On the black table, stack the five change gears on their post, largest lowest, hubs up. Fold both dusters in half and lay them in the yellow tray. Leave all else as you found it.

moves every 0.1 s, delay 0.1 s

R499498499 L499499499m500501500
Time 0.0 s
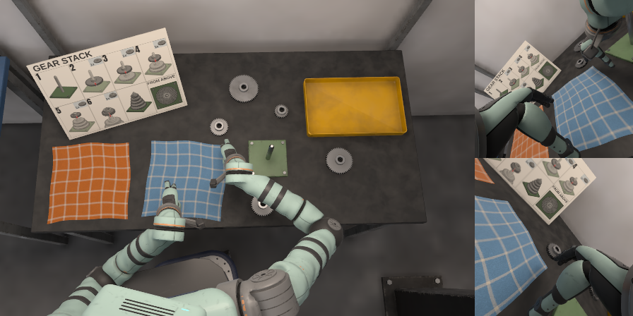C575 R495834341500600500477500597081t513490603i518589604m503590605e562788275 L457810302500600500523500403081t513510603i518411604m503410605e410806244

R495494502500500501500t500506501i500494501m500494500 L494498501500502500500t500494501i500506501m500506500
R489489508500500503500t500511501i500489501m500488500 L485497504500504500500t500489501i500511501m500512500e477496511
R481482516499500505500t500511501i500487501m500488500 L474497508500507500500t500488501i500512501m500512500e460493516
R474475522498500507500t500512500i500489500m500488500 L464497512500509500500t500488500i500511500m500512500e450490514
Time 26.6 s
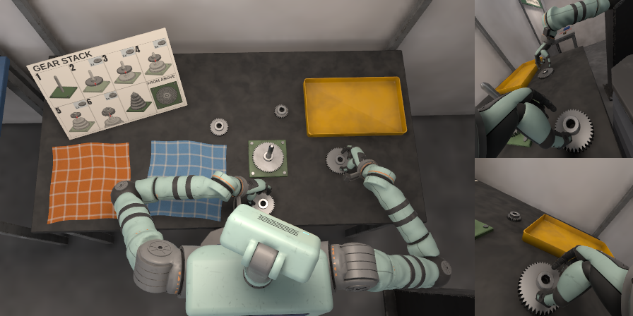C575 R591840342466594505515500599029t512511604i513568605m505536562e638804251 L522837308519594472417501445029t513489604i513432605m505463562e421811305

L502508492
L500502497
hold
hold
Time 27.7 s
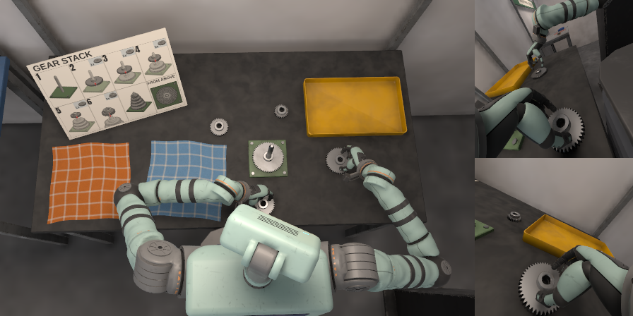C575 R591840342466594505515500599029t512511604i513568605m505536562e638804252 L523840306518594471415500447029t513489604i513432605m505463562e423813304

hold
R499499500 L500499499
R499501502 L502501501499501500500
R499503503500500499500 L503505502
R499507503 L501508501500500499500
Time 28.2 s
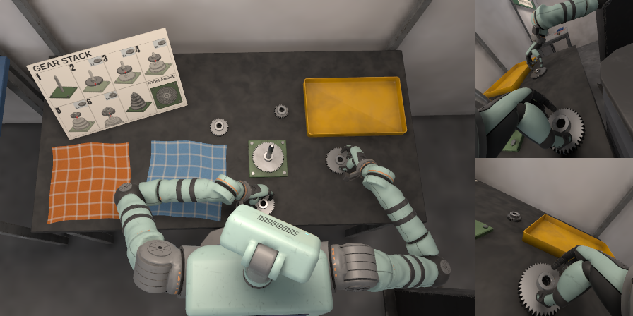C575 R591841343466594505514500599029t512511604i513568605m505536562e638804252 L524841306517594470414500448029t513489604i513432605m505463562e423813305

R499509501 L500509500
R499507499 L499508500
R500505499 L499506499
hold
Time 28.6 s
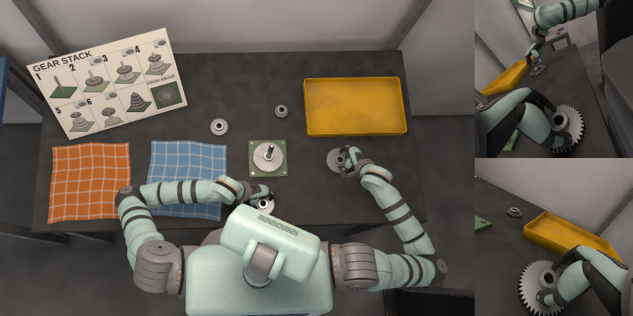C575 R591845344466594505514500599029t513511604i513568605m505536562e637807252 L524845307518594470415500448029t513489604i513432605m505463562e423815303

hold
Lt499501501
Rt500504500i500496500 Lt499496501i499504500
Rt500506500i500495500 Lt500495500i500505500
Lt499495500i500505500
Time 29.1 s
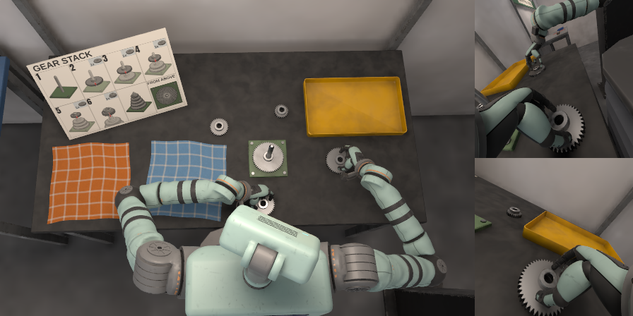C575 R591845344467594505514500599029t513511604i513567605m505536562e637807253 L524845307518594470415500448027t513488605i513434605m505463562e423815303

Ri500495500 Li500505500
Rt500504500i500495500 Lt499495500i500505500
Rt500504500i500495500 Li500505500
Rt499504500 Lt499500500i500505500
Rt499504500i500495500 Li500506500
Rt499504500i499495500 Li500506500
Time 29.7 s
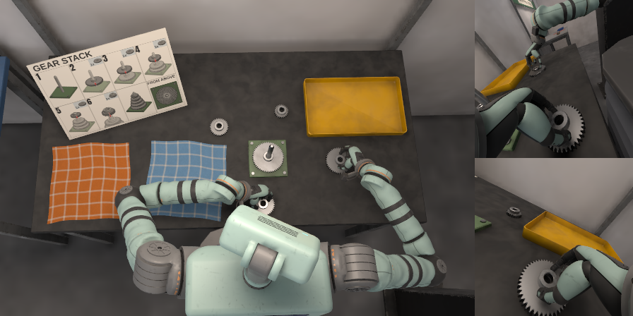C575 R591845344467594505514500599022t513515604i513562605m505536562e637807253 L524845307518594470415500448022t514486605i513439606m505463562e423815303

Rt499504500i499495500 Li500507500
Rt499505500i500494500 Li500507500
Rt499500500i500493500 Li500509499
Ri500492500 Li500510499
Rt500509498i501489497 Lt500497499i501508498
Rt501523494i503478492m500500498 Lt501484497i503520494m500500499
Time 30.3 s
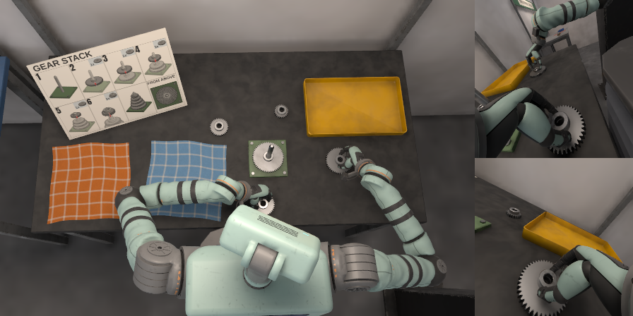C575 R591845344467594506514499599020t513516605i512559607m505536562e637807253 L525845307519594471415501448022t513487605i512442607m505463562e423815302

Rt503534488i506469485m500500497 Lt502472492i505530487m500500497
R499501498t503535487i506468485 L498501498t503468489i507535482
R499500498m500500497 L498497498m500500497
R499498498 L498489500m500500497
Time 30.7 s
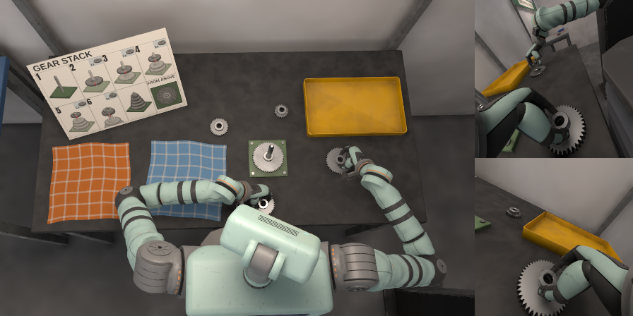C575 R591845344467594505515500599016t514518604i512556605m505537560e637807252 L525845307519594471415501448016t513482604i513444606m506463560e423815302

R499497498i506468485m500500497 L496478505500499501500
R499495499 L493471512500497500500t504467488i507533483m500500497
R499493498 L488470523500495500500
R498489498m500500498 L483472533500494500500
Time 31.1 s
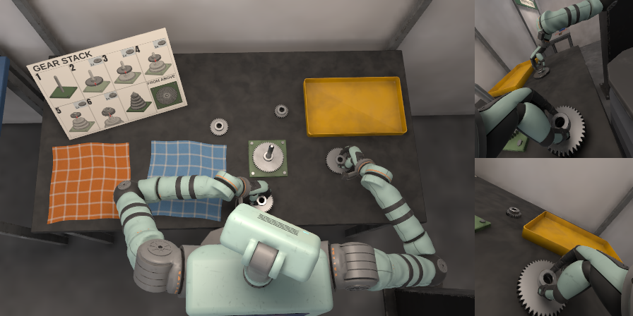C575 R591845344467594505515500599016t514518605i512556605m506537557e637806252 L523838310519594471416500446017t513484604i513446605m506463557e422811306

R498481499 L481475538500493500500m500500498
R499474499 L481476539500492500500
R500477499t505534486m500501498 L481476539500492500500e489482504
R500484499 L481476539500492500500m500499498e491483503
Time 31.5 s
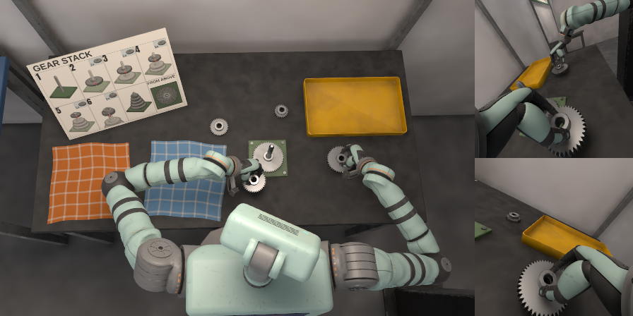C575 R591838344467594505515500599016t512518605i513556606m506537555e639803254 L516827326521594473422500438017t513484605i513446605m506463554e416800311

R500490499 L481477538501492500500e491481505
L481477538501491500500
L481477539500492500500
L482477536500493500500
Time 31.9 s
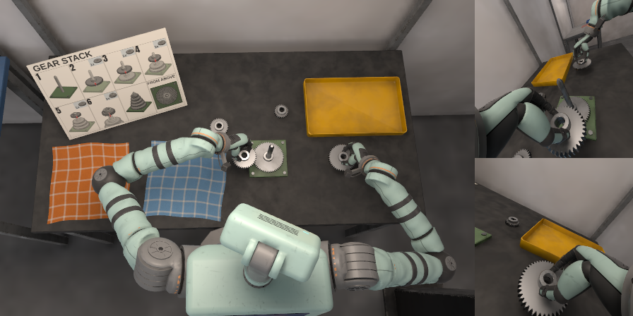C575 R591835344466594505515500599016t512519604i513557606m506538553e640801254 L508818344525594476430500428017t513484605i513446605m506462553e412792313

R499497498 L485481528501494500500
L490487518501495500500
L495492508
hold
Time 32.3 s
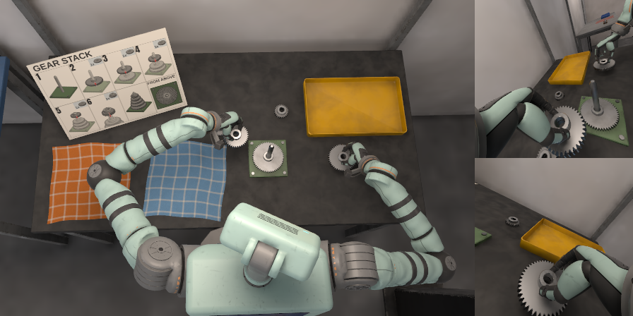C575 R591835344467594505515500599016t512519604i513557606m506538553e640801254 L502811357527594478437500422017t513484605i513446605m506462552e411786314

hold
hold
hold
L498498498
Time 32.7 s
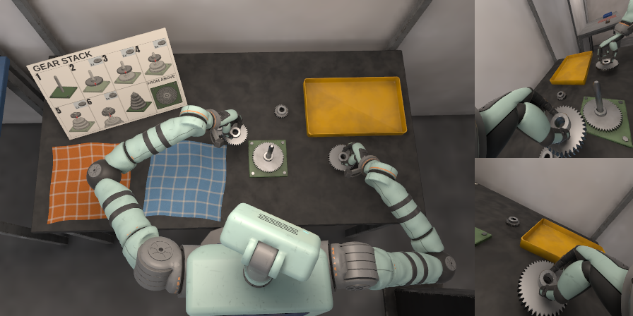C575 R591835344466594505515500599016t512519604i513557606m506538553e640801254 L502811357527594478437500422017t513484605i513446605m506462552e411785314

hold
L499498498
hold
hold
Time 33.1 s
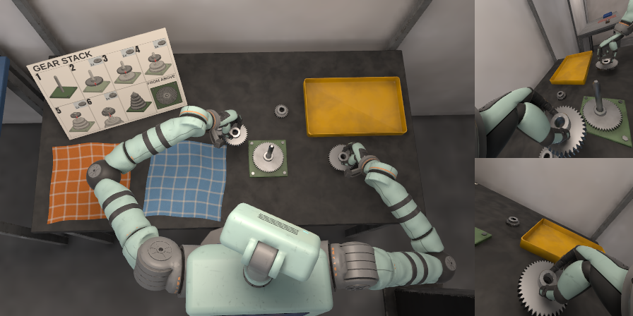C575 R591835344466594505515500599016t512519604i513557606m506538553e640801254 L501811357527594479437500422017t513484605i513446605m506462552e411785314

R491489499500498500500t506533486
R480481500500494500500
R469472501500490500500
R461465501500487500500e501491535
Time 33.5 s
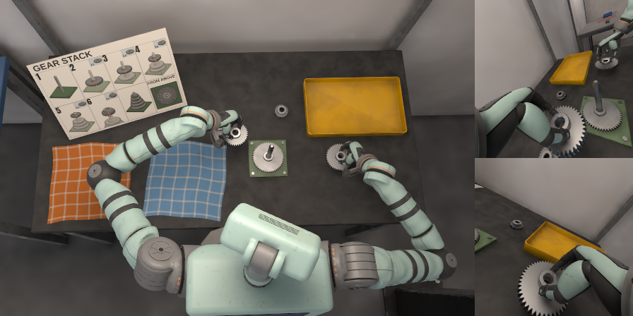C575 R587832344466594503510500599016t513519604i513557606m506538553e641799258 L502811357527594479437500422017t513484605i513446605m506462552e411785314

R458462501500486500500e498490541 Lt503466487i506532484
R457462501500486500500e496488545
R457462502500486501500e493487547
R457462502500486501500
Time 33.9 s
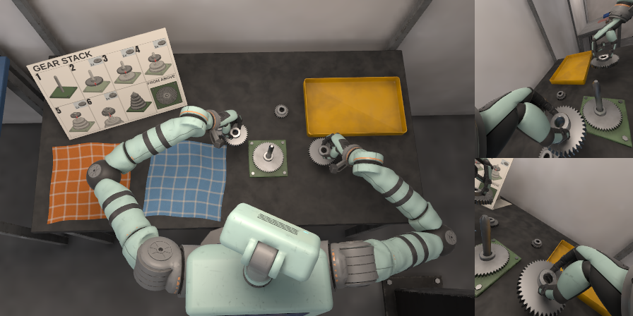C575 R569818345467594496491500600016t514519604i513557606m506538553e640795274 L501811357527594478437500422017t513483604i513446606m506462552e411785314

R456464501500486501500
R454466501500485501500
R451472502501484501500
R450480502501484501500e465503546
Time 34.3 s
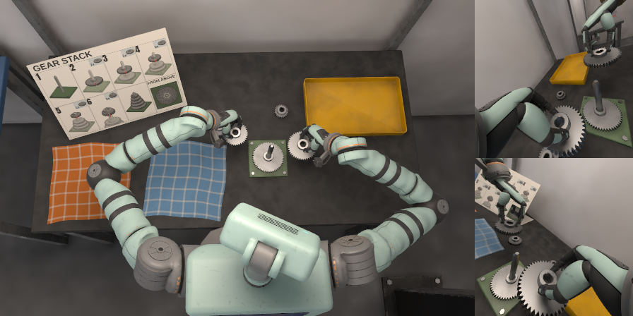C575 R550804346468594489469501595016t514519604i512557606m506538553e634788295 L501811357527594478437500422017t512483604i513445606m506462552e411785314

R455494502500485500500
R464508501500488500500
R480514500500493501500 Lt505467487
R494515498
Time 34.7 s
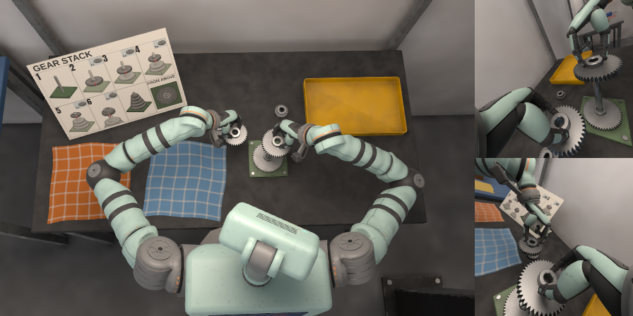C575 R531802347472594483450501586016t514519604i512557606m506538553e620791311 L501811357527594478437500422017t512483604i513445606m506462552e411785314

R500513498
R501511498
R500513499
R499518499
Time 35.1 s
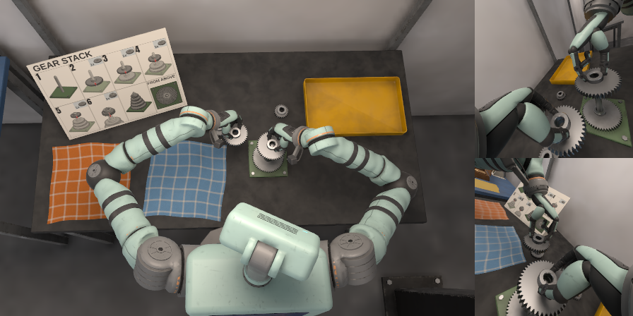C575 R530809346471594482448500585016t514519604i512557606m506538553e619797309 L501811357527594479437500422017t513483604i513445606m506462552e411785314

R500524499e495523487
R500529499e494525484
R500531499e495522484
R500530499e496519485
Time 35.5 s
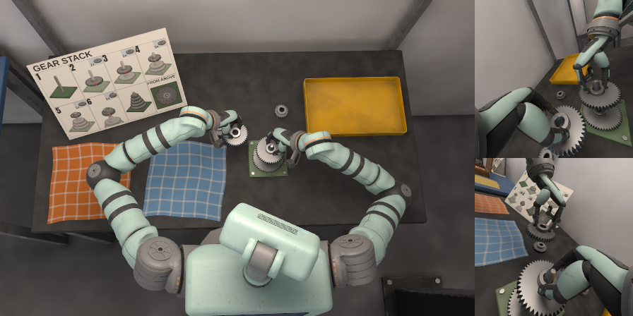C575 R530821347471594482448500585016t515519604i512557606m506538553e617806303 L501811357527594478437500422017t513483604i513445606m506462552e411785314

R500528499e496517487
R499523499t502533487i506468484e496514489 L499497499
R500514499e497509493 Lt506468487
R500506499e499504497
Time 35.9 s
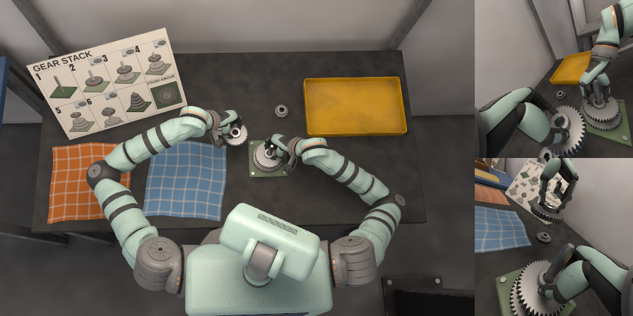C575 R530834347471594482448500585016t514519604i513557606m506538553e616813297 L501811357527594478437500422017t513483604i513445606m506462552e411785314

Re499501500
hold
hold
R500496499 Lt501468488
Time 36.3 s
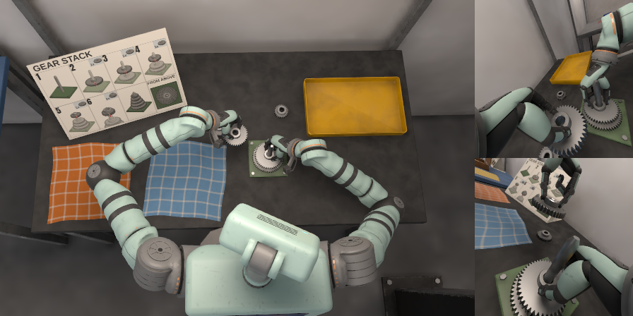C575 R530836347471594482448500585016t514518604i513556605m506538553e615814296 L501811357527594479437500422017t517483604i513445606m506462552e411785314

hold
R500497499
hold
R500496499
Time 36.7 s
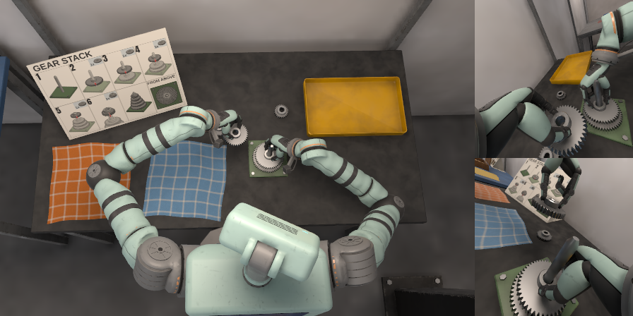C575 R530836347471594482448500585016t513518604i513556605m506538553e615814296 L501811357527594478437500422017t516483604i513445606m506462552e411785314

hold
hold
Lt500468488i506533483
hold
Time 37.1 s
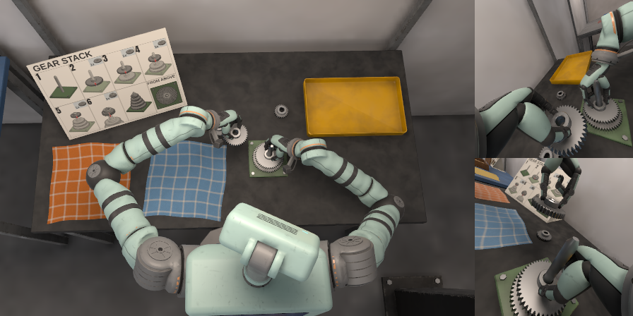C575 R530835347471594482448500585016t513518604i513556605m506538553e615814296 L501811357527594478437500422017t516483604i513445606m506462552e411785314

hold
hold
hold
hold
